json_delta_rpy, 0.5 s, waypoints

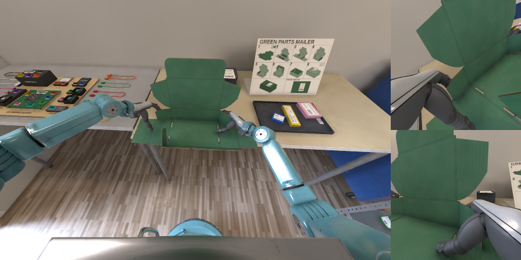R 590 -115 821, 21 74 -64, 96 -2 29, 69, tips 25 6 124, 20 90 125, 4 89 125. L 592 194 846, -2 -34 -94, -96 28 -8, 89, tips 15 5 125, 21 -99 125, 4 -98 125. Base. Head 0 52. Camera 158 0 1317, 62 0 -79, 0 -100 0

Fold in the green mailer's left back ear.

{"right": {"position": {"x": -1.2, "y": 0.3, "z": -6.7}, "rotation": {"roll": -0.9, "pitch": -0.9, "yaw": 0.0}, "grip": 0.69, "thumb": {"thumb_x": -10.0, "thumb_y": 0.6, "thumb_z": 0.2}, "index": {"index_x": 1.0, "index_y": -3.2, "index_z": 0.5}, "middle": {"middle_x": 0.0, "middle_y": -0.1, "middle_z": 0.0}}, "left": {"position": {"x": -35.0, "y": -64.2, "z": -4.4}, "rotation": {"roll": 7.7, "pitch": -3.9, "yaw": -4.7}, "thumb": {"thumb_x": 0.3, "thumb_y": 0.1, "thumb_z": 0.0}, "index": {"index_x": 1.1, "index_y": 0.3, "index_z": 1.0}, "middle": {"middle_x": 0.0, "middle_y": -0.2, "middle_z": 0.0}}, "base": {"forward": 0.0, "left": 0.1, "turn_left": 0.0}}
